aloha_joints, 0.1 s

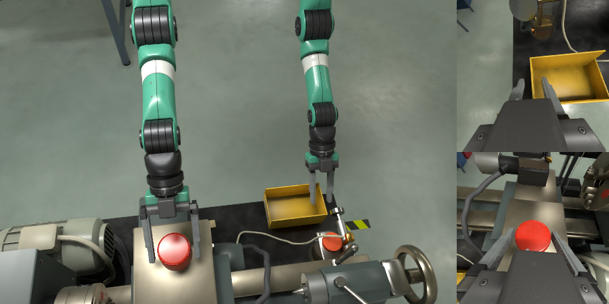R joints 1 58 29 0 -43 0, 678 -218 1081, 70 -2 -71, -3 -100 1, 80. L joints -2 25 45 -2 -30 2, 524 181 873, 65 -1 -76, -2 -100 0, 36. Torso joints 436. Base. Camera 879 -145 1816, -50 8 -86, 14 99 1
[-0.043, 0.435, 0.785, -0.030, -0.519, 0.043, 0.45, 0.025, 1.018, 0.500, -0.008, -0.743, 0.001, 1.00, 0.436, 0.000, 0.000, 0.000]

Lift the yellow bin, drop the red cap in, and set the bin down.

[-0.044, 0.443, 0.774, -0.032, -0.523, 0.045, 0.00, 0.026, 1.022, 0.497, -0.005, -0.749, -0.001, 0.80, 0.436, 0.000, 0.000, 0.000]
